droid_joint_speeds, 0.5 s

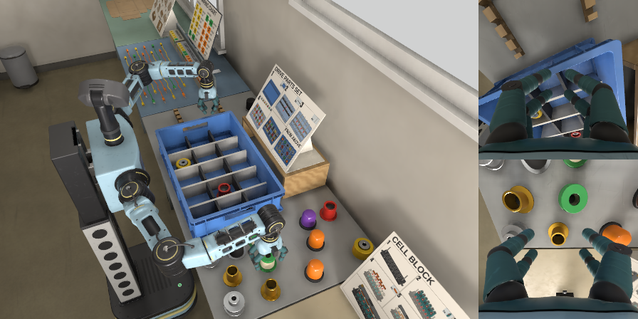R joints 107 86 -97 87 91 -100 1, 419 -528 158, 0 1 -100, 100 -1 0, 69, tips 18 -43 132, 19 43 131, -19 43 131, -19 -43 131. L joints 111 56 -102 90 -78 95 8, 507 303 190, 0 0 -100, 90 -43 0, 19, tips 19 17 131, 19 -18 131, -19 -17 131, -19 18 131. Torso joints 630. Base. Camera 97 -1089 1241, 27 67 -69, 92 -39 -1

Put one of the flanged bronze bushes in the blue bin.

[-0.23, -0.02, -0.08, -0.22, 0.02, 0.31, -0.20, 0.38, 0.000, 0.000, 0.000, 0.000, 0.000, 0.000, 0.000, 0.000, 0.000, 0.000, 0.000, 0.000, 0.00, 0.00, 0.00, 0.00, 0.00, 0.00, 0.00, 0.83, 0.000, 0.000, 0.000, 0.000, 0.000, 0.000, 0.000, 0.000, 0.000, 0.000, 0.000, 0.000, 0.000, 0.000, 0.000, 0.000]
